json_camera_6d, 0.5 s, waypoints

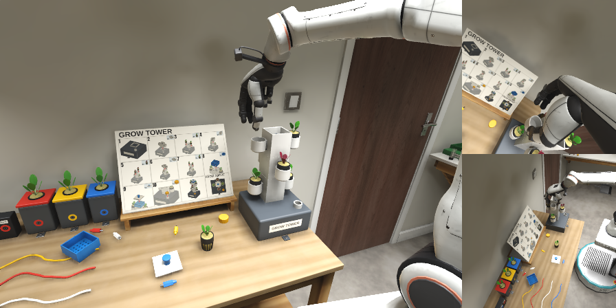R 67 -109 800, -3 91 40, -27 -40 88, 57, tips 21 27 177, 34 106 178, 9 106 178, -14 57 93, -30 55 85. Base. Camera 616, 3 -92 -39
{"arm": {"position": [0.067, -0.109, 0.800], "rotation": [-0.962, 0.087, -0.259, -0.272, -0.395, 0.877], "gripper": 0.057, "thumb": [0.021, 0.027, 0.177], "index": [0.034, 0.106, 0.178], "middle": [0.009, 0.106, 0.178], "ring": [-0.014, 0.057, 0.093], "little": [-0.030, 0.055, 0.085]}, "base": [0.000, 0.000, 0.000]}

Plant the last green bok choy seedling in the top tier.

{"arm": {"position": [-0.043, 0.001, 0.723], "rotation": [-0.975, 0.056, -0.215, -0.220, -0.394, 0.893], "gripper": 0.057, "thumb": [0.021, 0.027, 0.177], "index": [0.034, 0.106, 0.178], "middle": [0.009, 0.105, 0.178], "ring": [-0.014, 0.057, 0.093], "little": [-0.030, 0.055, 0.085]}, "base": [0.000, 0.000, 0.000]}
